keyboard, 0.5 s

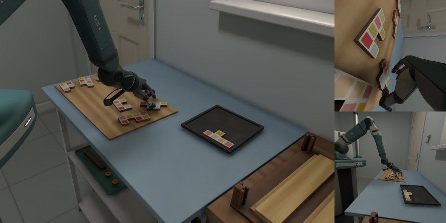R -32 489 871, 69 73 2, -2 0 100, 35, tips 15 13 110, 15 81 111, 6 45 64. Base. Camera 518, 1 52 86, 100 -2 0

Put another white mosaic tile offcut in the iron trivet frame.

> a4 s2 i6 e25 j28 x1 middle 0 0 6
